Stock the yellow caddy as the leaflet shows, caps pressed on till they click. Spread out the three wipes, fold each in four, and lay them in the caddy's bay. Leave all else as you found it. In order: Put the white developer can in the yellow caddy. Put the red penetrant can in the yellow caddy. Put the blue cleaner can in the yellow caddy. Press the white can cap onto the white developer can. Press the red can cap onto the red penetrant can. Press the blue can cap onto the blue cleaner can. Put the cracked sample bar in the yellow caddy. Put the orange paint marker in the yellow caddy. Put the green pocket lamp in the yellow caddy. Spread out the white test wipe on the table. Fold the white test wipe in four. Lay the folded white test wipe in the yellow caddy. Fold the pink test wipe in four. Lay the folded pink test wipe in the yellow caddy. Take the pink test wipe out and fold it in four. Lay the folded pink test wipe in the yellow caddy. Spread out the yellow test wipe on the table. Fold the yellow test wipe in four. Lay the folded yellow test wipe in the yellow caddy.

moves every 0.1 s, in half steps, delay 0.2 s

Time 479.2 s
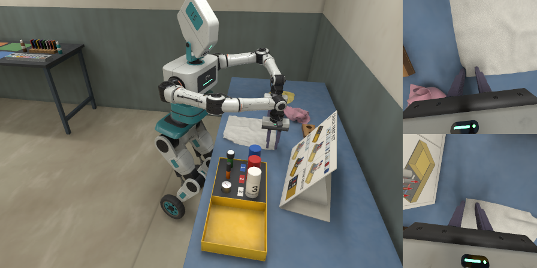C535 R590723541501600503402500521028e516652529 L603723603499600497402499521031e594647679

hold
L503506499500500500497
hold
hold
R502506501500500500491 L502506501501500498491
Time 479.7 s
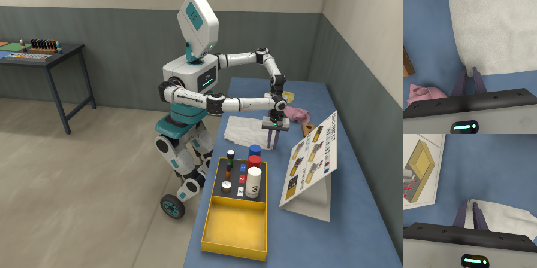C535 R590723541501600503402500521018e516652529 L604723603499600497402499521019e594647679

hold
hold
hold
R500506500502500501495 L502506501500500500494
R500506500502500501495 L502506501500500500494
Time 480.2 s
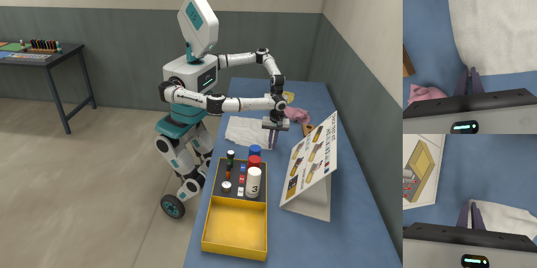C535 R590723541501600503402500521009e516652529 L603723603499600497402500521012e594647679

hold
hold
L501506503500500500500
R500506500500500500500
hold
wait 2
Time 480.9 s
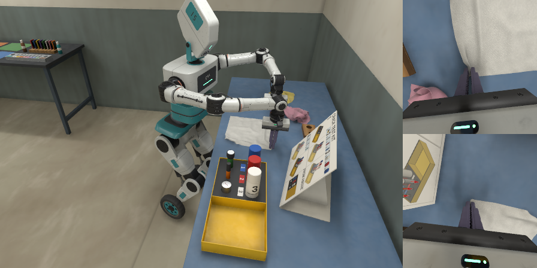C535 R590723541501600503402500521002e516652529 L604723603499600496402500521008e594647679

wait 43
R497502501 L498502503
R495496501 L494498503500500500500
R491488504500498500500 L488490505
R487480506501498498500 L485480505
R483476506 L483474506499498502500
R483474506502498501500 L481474505e496480514
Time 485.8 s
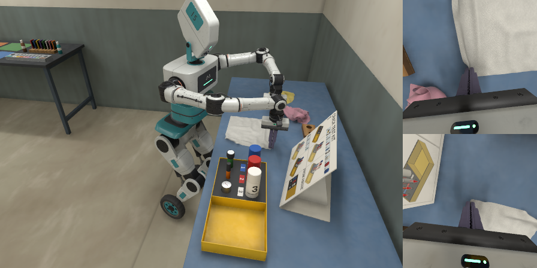C535 R589722542501600503402500520002e514650527 L602722604499600496402500521002e594646681

R482472508502498501500 L480472507498498499500
R479470508 L478470506
R474466508503500499500 L473466507
R469462510 L467462509499500502500
R463458511501500498500e466468478 L462458510498498499500
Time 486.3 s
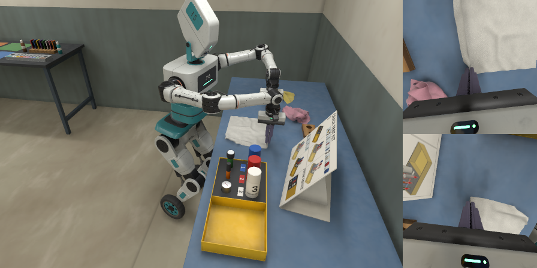C535 R584714544501600504402500520002e509646523 L596714605500600495402501520002e593641684

R461454512501498498500 L459456511
R457452510501498498500 L458454513498500499500
R457452510502500497500 L456452512498500499500
R457452514 L455452513498500499500
R457452514503500499500 L456450512498500499500
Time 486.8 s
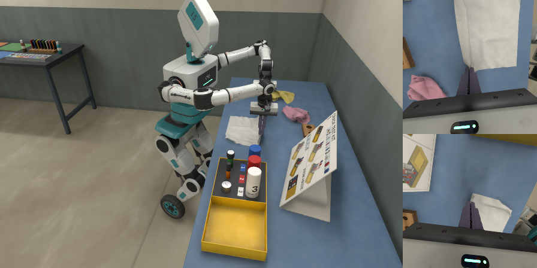C535 R573702547504600505402503519002e499638516 L585702609501600493402502519002e591635688

R458452513503498499500 L458452513498500499500
R459454511501498498500 L456454512498500499500
R457454510501500498500 L456454512498500499500e486468504
R458452513 L456452512499500497500
R458450513501500498500 L455452511
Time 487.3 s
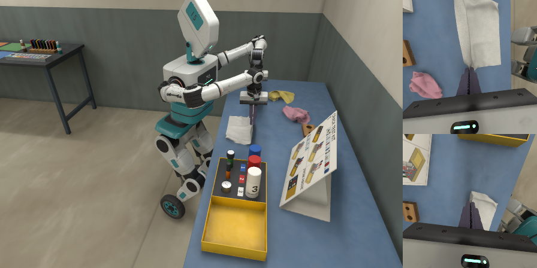C535 R561688550507600507402505518002e489632512 L573688612503600491402505518002e588628691

R456452512501498498500 L456452512498500499500
R456452512501498498500 L456452512
R458452513503500499500 L456452512498498499500
R458452513503500499500 L456452512
R461454512501498498500 L459454511498500499500
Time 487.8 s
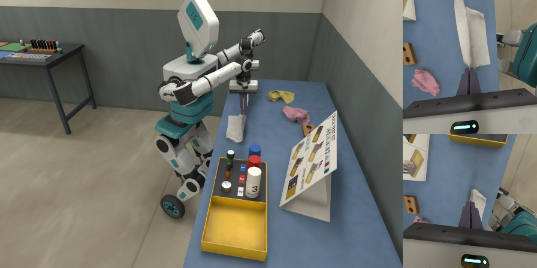C535 R550676553509599507402508518002e482628511 L562676615505599489402507518002e585621691

R461456512501500498500e471478502 L461456512
R462456513501500498500 L462456513498500499500e477468503
R462456513 L465456512
R465458512 L465458512
R467460513503500499500 L465460512500500500500
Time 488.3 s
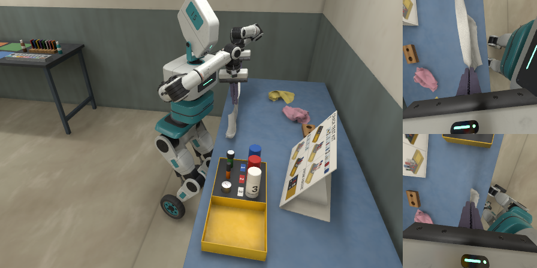C535 R538662557511599509402510518002e473622510 L550662618507599487402509517002e579611692

R468458511 L467460513
R469462510 L469462510498500499500
R473470510 L474468508
R483480506500500500500 L483480506
R491488504 L491488504
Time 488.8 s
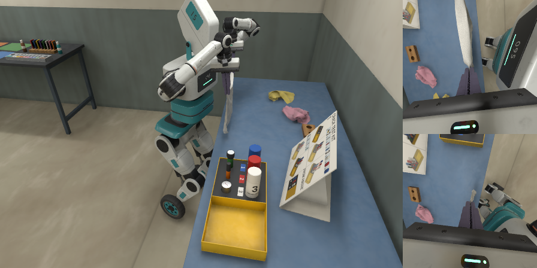C535 R529651560512599510402510518002e469619511 L541651621508599486402510517002e574606691

R497494501
hold
hold
hold
hold
